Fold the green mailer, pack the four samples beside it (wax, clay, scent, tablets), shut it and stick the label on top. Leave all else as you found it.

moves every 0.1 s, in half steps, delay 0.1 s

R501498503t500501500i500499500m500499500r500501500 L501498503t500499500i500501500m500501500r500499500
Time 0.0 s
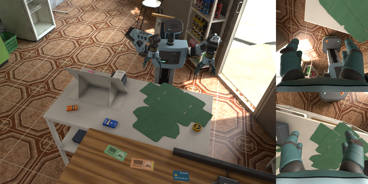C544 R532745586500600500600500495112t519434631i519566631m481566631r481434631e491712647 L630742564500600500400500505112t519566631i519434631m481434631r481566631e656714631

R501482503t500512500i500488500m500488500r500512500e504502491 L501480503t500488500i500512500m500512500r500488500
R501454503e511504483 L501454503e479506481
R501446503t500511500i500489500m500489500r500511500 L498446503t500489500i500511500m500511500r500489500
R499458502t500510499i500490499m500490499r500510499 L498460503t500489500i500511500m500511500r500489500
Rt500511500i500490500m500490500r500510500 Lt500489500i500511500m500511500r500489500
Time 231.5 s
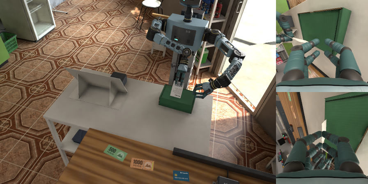C544 R576745533475571434525571566000t518494630i519505629m481506629r481495630e532695618 L605755518438574524569567473011t519514631i519486631m481486631r481514631e682712569

hold
hold
R495498504
R494498506
hold
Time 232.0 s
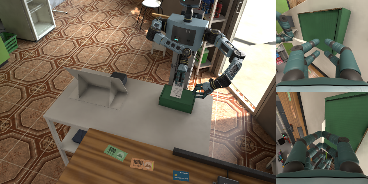C544 R576745533475571434525571566000t518494630i519505629m481506629r481495630e531695618 L605755517438574524569567473011t519514631i519486631m481486631r481514631e682712569

hold
hold
R498512506
R498526506500502500500
R499536512e504510498
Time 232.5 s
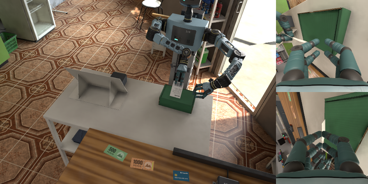C544 R576746533475571434525571566000t518494630i519505629m481506629r481495630e531695618 L605755518438574524569567473011t519514631i519486631m481486631r481514631e682712569

R503536514
R507534522
R508532524 L492498504
R508532527 L457506510
R507534526 L417512516
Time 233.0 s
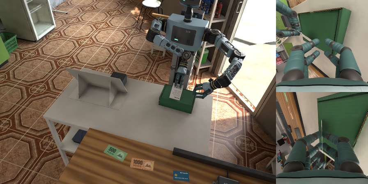C544 R577753536474571434526571566000t518494630i519505629m481506629r481495630e531697618 L605755518438574524569567473011t519514631i519486631m481486631r481514631e681712569

R508536524 L389518522
R506536523 L384518526
R507536522 L395518528
R507534522 L408516532
R506524516 L419514535
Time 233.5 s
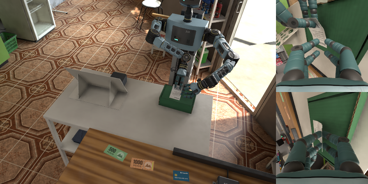C544 R578761541474571434526571566000t518494630i519505629m481506629r481495630e531700617 L584759521438575524569567473011t519514631i519486631m481486631r481514631e671715566

L424514534e457502493
L444520525
L466528515
L484534509
L494536506
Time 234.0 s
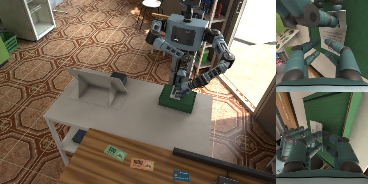C544 R579763542475571434526571566000t518494630i519505629m481506629r481495630e531701617 L572763526438574524569567473011t519514631i519486631m481486631r481514631e663716564

L497526505
hold
Ri500483491r500524485
Lt500506502r500504501
Lr500505502
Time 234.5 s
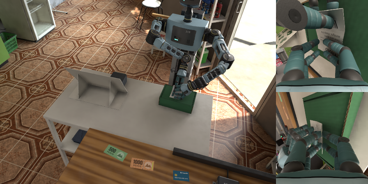C544 R579763542474571434526571566000t518495630i519506630m481506629r481495631e531701617 L572767526438574524569567473007t519509629i519486631m481486631r481511630e662718564

Lt499508503r500506502
Rt500507497i500491496m500491496r500513493 Lt499509503
Rt501500500i500501500m500499500r500499500 Lt499510503r500507502
Rt500498500i500502500m500502500r500498500 Lr500507503
Rt500496500i500504500m500504500r500496500 Lt500511504r500508503
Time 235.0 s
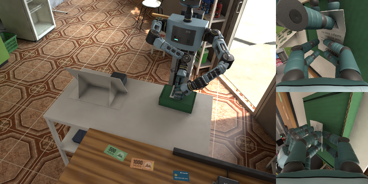C544 R579763542474571434526571566000t519494630i519507630m481507630r481493631e531701617 L571766526438574524569567473008t518511630i519486631m481486631r481511630e662718564

Rt500490500i500509500m500510500r500489499 Lt500511504r500508503
Rt500490501i500511500m500512501r500489500 Lt500511504r500509503
Ri500510500m500508501r500492500 Lt500511503
Ri500507500m500503501 Lt500511503r500509503
Ri500504499 Lt500512503
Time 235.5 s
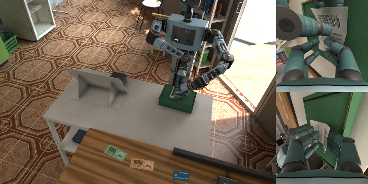C544 R579763542475571434526571566021t519483631i519520631m481518631r481483631e531702617 L571766526437574524569567473010t518512631i519486631m481486631r481512630e662718564

Rt500499500 Lr500510503
Ri500500499 Lt500512503
L501510503r500510503
Ri500499500 Lt500512503r500511503
Ri500498500 Lt500513503
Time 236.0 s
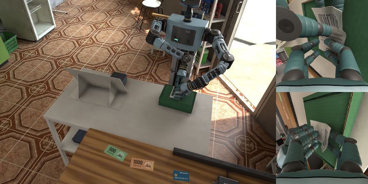C544 R579763542475571434526571566023t519482631i519522631m481518631r481482631e531702617 L571766526437574524569567473011t518513631i519486631m481486631r481513631e662718564

Ri500498500
Ri500498500 Lr500511503
Ri500498500
Ri500498500 Lr500511503
Ri500498500 Lt500513503
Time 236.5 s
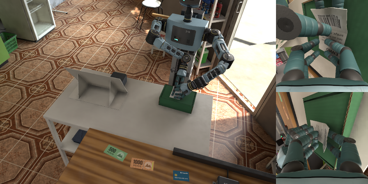C544 R579763542474571434526571566021t519482631i519520631m481518631r481482631e531701617 L571766526437574524569567473011t518514631i519486631m481486631r481513631e662718564

Lr500512504
hold
R501502498
hold
Lr500512503
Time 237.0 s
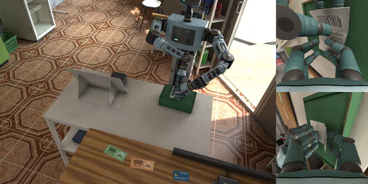C544 R579763542474571434526571566020t519482631i519518631m481518631r481482631e531701617 L571766526437574523569567473012t518514631i519486631m481486631r481513631e662718564

hold
hold
R502496511
R507492522
R512488532 Lr500513503
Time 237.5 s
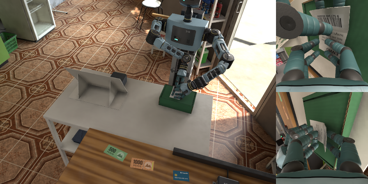C544 R579763543474571434526571566020t519482631i519518631m481518631r481482631e532702617 L571766526437574524569567473012t518514631i519486631m481486631r481513631e662718564

R513486538
R514486541
R511482544
R490474558
R462464571506500499500e439462526
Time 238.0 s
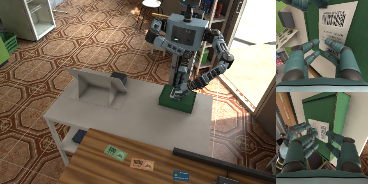C544 R582760551475570434526571566020t519482631i519518631m481518631r481482631e530699618 L571766526437574524569567473012t518514631i519486631m481486631r481513631e662718564

R433460571518500495500
R415464561532500488500
R409468550542502485500 Lr500514503
R406470543546502482500
R407470541548500482500
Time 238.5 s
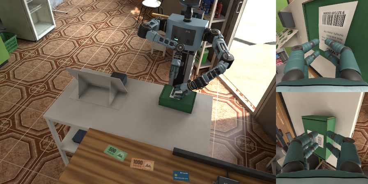C544 R568753563479582446530558576020t519482631i519518631m481518631r481482631e515693625 L571766526437574524569567473012t518514631i519486631m481486631r481514631e662718564

R412472537546500482500
R436480527533500486500
R464490514520500492500 Lt501511503
hold
hold
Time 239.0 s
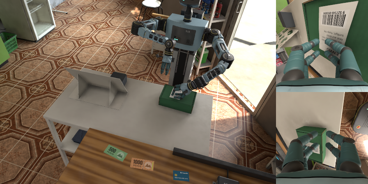C544 R555749570488594467534535587020t519482631i519518631m481518631r481482631e502693635 L571766526437574524569567473012t519515631i519486631m481486631r481514631e662718564

hold
hold
L503492502t500521501i500491500m500491500r500524501
L502472504499500497500t500523501r500526501
L508466513496500488500t500523500m500492500r500526500
R502498501 L514472522492500476500
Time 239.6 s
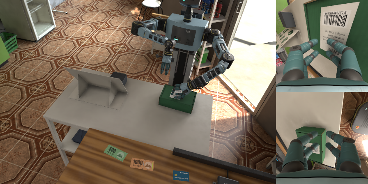C544 R554749570488594468534534588020t519482631i519518631m481518631r481482631e502693635 L571764527438574524569567473027t519524632i519481631m481481631r481523632e662717564

L518480531487500465500t500504499i500502499m500502499r500504499
L518484538485500458500t500480496i500519494m500519493r500473494
L516486540483500457500t500466491i500534484m500534483r500453484
L515488539483500457500t500498500i500495501m500495501r500499500e480454494
L511496534483500457500t500503502i500488504m500488504r500503502
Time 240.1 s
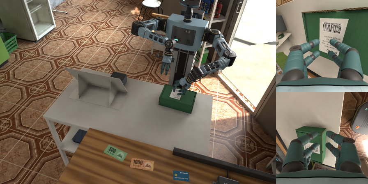C544 R555749569488594468534534588020t519482631i519518631m481518631r481482631e502693635 L574760532456588517582548469011t519520628i519493626m481493626r481516628e664710564

L509506530484500456500t500509504i500478508m500480507r500513505
L505514528482500454500
L503516524483500457500
L502520523484500460500
L502522518486500467500
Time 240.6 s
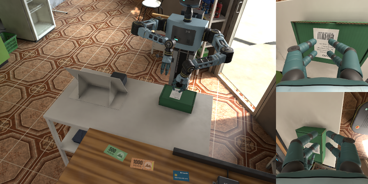C544 R555749569488594468534534588020t519482631i519518631m481518631r481482631e502693635 L577762537484599506592517465029t519523631i519478631m481478631r481522631e656703563

L502530516491500477500
L502534508
L501528506
L500514500
L497490493
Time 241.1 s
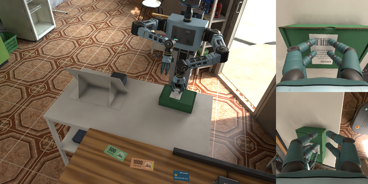C544 R555749570488594468534534588020t519482631i519518631m481518631r481482631e502693635 L577768539500600500593500464030t519523631i519477631m481477631r481523631e650703563

L492474480
L484470460
L477478444e449496507
L477492441e441500509
L478504447
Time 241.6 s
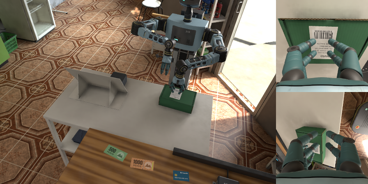C544 R555749569488594468534534588020t519482631i519518631m481518631r481482631e502693635 L575764534500600500593500464030t519523631i519477631m481477631r481523631e646702564

L486518464
L493530481
L499526494
hold
hold
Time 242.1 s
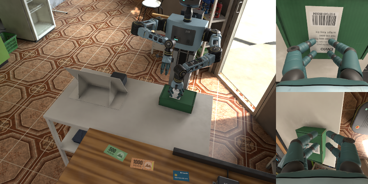C544 R555749570488594468534534588020t519482631i519518631m481518631r481482631e502692635 L572767526500600500593500464030t519523631i519477631m481477631r481523631e638704565

hold
hold
L511482505
L526456508
L553430514
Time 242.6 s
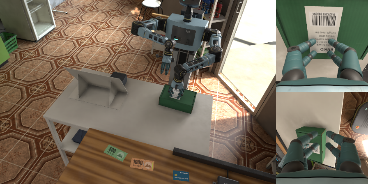C544 R554749570488594468534534588020t519482631i519518631m481518631r481482631e502693635 L573767526500600500593500464030t519523631i519477631m481477631r481523631e639704565

L578420521
L600430526502500504500e610466494
L614446528504500508500e626476503
L621462528507500512500e638490513
L624470530508500513500e640500524
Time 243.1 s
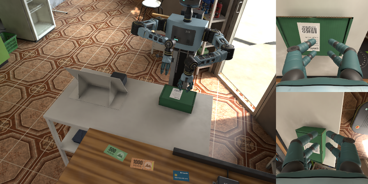C544 R555749570488594468534534588020t519482631i519518631m481518631r481482631e502693635 L590754530497600500593503464030t519523631i519477631m481477631r481523631e657698564

L626474532508500513500e632502533
L626476532508500513500
L626474532507500514500
L619476531505502513500
L585482524
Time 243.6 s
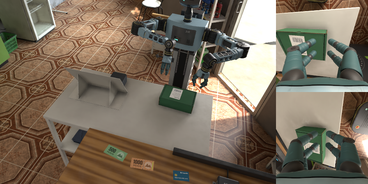C544 R555749569488594468534534588020t519482631i519518631m481518631r481482631e502693635 L614748536486599504592514465030t519523631i519477631m481477631r481523631e686698571

L548490515
L514496507503500499500
L501498503503500499500
hold
hold
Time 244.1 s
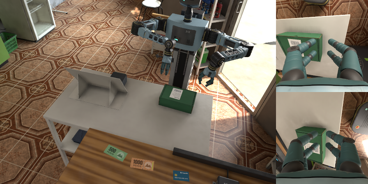C544 R555749569488594468534534588020t519482631i519518631m481518631r481482631e502693635 L623747538484598506592517464030t519523631i519477631m481477631r481523631e695700577

R482494527t500488500i500512500m500513500r500488500 L519494511t500512500i500488500m500488500r500512500
R463490548t500480500i500520500m500520500r500480500 L535490519t500520500i500480500m500480500r500520500
R447488565e450492560 L550488526
R442488572 L553486528
R441488574 L556486528
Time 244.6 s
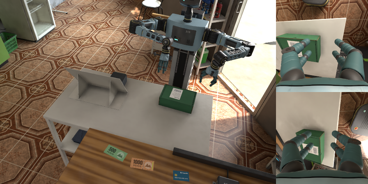C544 R549748576488594468534535588054t519464631i519535631m481535631r481465631e497692640 L628746540484598506592518464064t519541631i519460631m481460631r481540631e699700580

R441488574 L555488525
R442488572 L555488525
R441488574 L554488527
R441486574 L554486527
R443488570 L553486526
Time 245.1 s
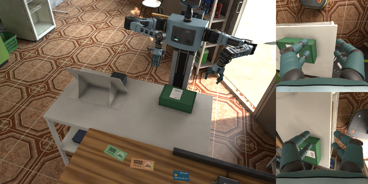C544 R537746590488594467534535587059t519462631i519538631m481537631r481463631e487692656 L640743545483598506592518464069t519543631i519457631m481457631r481543631e707702588

R459492550 L538490518
R478496529
L507498504
hold
hold
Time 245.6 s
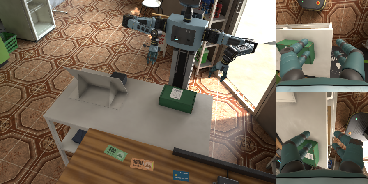C544 R531744598488594468534534588059t519462631i519538631m481537631r481463631e482694668 L646742548484598506592518464069t519543631i519457631m481457631r481543631e711704593

hold
hold
hold
R499498504 L498498503
hold
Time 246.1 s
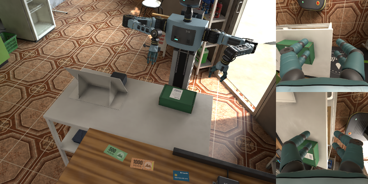C544 R531744598488594468534534588059t519462631i519538631m481537631r481463631e482694668 L646742548484598506592517464069t519543631i519457631m481457631r481543631e711704593

hold
hold
L499498502
hold
hold
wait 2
